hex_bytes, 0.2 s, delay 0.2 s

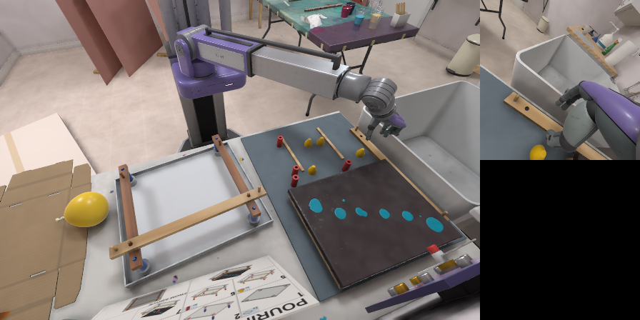R 462 561 575, 0 100 0, 95 0 31, 49, tips 15 15 122, 24 79 123, 6 80 123, -8 31 78, -18 32 70. Base. Camera 639, -2 76 64, 100 3 0

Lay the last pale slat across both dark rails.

800809805800800800788800800800800800800800800800800800800800800800800800800
